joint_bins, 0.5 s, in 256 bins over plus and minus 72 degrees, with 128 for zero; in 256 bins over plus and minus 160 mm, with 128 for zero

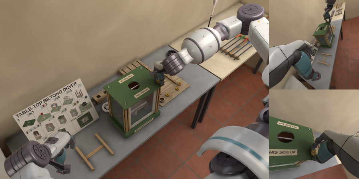R joints 100 40 -106 122 50 -93 116, 597 -112 300, -1 -1 -100, 86 -50 0, 4, tips 10 41 153, 32 75 155, 9 55 87. L joints 55 105 -50 114 122 -54 -41, 458 520 439, 0 0 -100, -70 71 0, 77, tips 21 -9 154, 30 -106 155, 6 -107 154. Torso joints 563. Base. Camera 11 572 1241, 50 -43 -75, -65 -76 0

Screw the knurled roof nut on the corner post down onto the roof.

128 128 128 128 128 128 128 18 129 118 130 123 138 130 128 128 128 128 128 128 128 128 128 128 164 128 128 128 128 128 128 128 128 128 128 128 128 128
